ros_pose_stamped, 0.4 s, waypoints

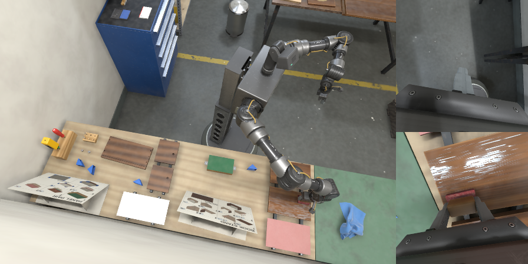R 613 -385 67, 0 0 -100, -94 -35 0, 56. L 466 282 141, 34 0 -94, 0 -100 0, 0. Base. Camera 125 -886 1518, -19 35 -92, 86 51 1
right_pose: {position: {x: 0.6129, y: -0.3853, z: 0.0666}, orientation: {x: -0.821, y: 0.571, z: 0.001, w: 0.002}}
right_gripper: {position: 0.0557}
left_pose: {position: {x: 0.4660, y: 0.2818, z: 0.1411}, orientation: {x: 0.985, y: 0.001, z: 0.173, w: 0.001}}
left_gripper: {position: 0.0000}
base: {forward: 0.0000, left: 0.0000, turn_left: 0.000}

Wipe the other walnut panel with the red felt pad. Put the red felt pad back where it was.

right_pose: {position: {x: 0.6125, y: -0.3813, z: 0.0664}, orientation: {x: -0.821, y: 0.572, z: -0.001, w: 0.002}}
right_gripper: {position: 0.0470}
left_pose: {position: {x: 0.4666, y: 0.2807, z: 0.1418}, orientation: {x: 0.985, y: 0.000, z: 0.174, w: 0.000}}
left_gripper: {position: 0.0002}
